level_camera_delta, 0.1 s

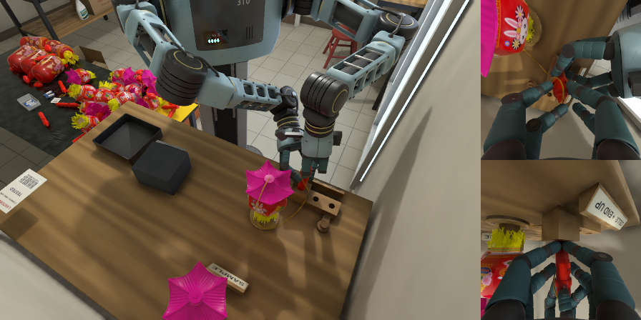R 156 592 414, 19 45 -87, 98 1 22, 1, tips 19 -7 130, 19 10 131, -19 17 131, -19 -12 129. L 174 539 406, 9 99 -4, 17 2 98, 17, tips 20 14 130, 19 -19 131, -19 4 128, -19 26 130. Base. Camera 1465, -1 78 63, 100 1 0

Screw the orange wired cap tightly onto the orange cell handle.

R500500499499500499499t500532476i500456459m500453461r500541465 L503505498500510499484t499495499i500512496m500502499r500498499 B500500500
